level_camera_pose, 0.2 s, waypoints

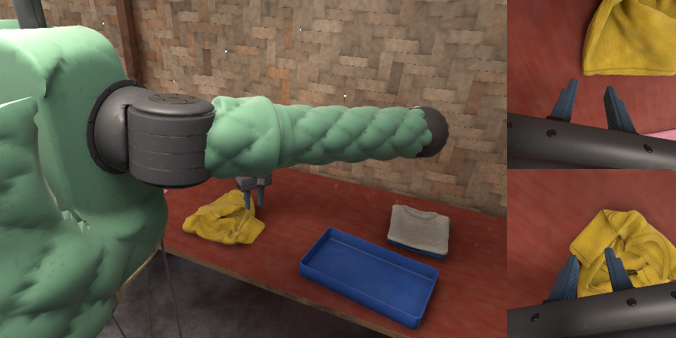R 3 727 1054, 0 100 0, -89 0 -45, 36. L -74 727 1315, 0 100 0, -80 0 -60, 36. Base. Camera 1644, 0 49 87, 100 0 0
R501682513500600500411500455036 L481682579500600500420500440036 B500500500

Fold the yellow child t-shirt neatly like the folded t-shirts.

R501686514500600500411500454034 L481687579500600500422499438038
